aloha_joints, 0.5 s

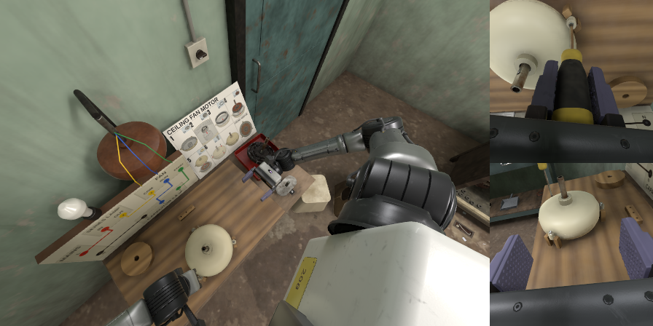R joints -20 60 -28 107 -24 47 -129, 278 -254 1002, 26 96 -9, 96 -26 0, 92. L joints 82 29 -127 131 -124 66 -97, 291 117 1017, 0 0 -100, 48 88 0, 29. Torso joints 547. Base. Camera 193 -52 1674, 23 -37 -90, -85 -53 0
[1.431, 0.510, -2.211, 2.284, -2.165, 1.151, -1.698, 0.31, -0.342, 1.043, -0.490, 1.859, -0.419, 0.813, -2.248, 0.98, 0.547, 0.000, 0.000, 0.000]

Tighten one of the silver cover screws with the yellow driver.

[1.514, 0.463, -2.288, 2.299, -2.154, 1.082, -2.166, 0.00, -0.342, 1.044, -0.489, 1.861, -0.419, 0.812, -2.248, 0.98, 0.546, 0.000, 0.000, 0.000]
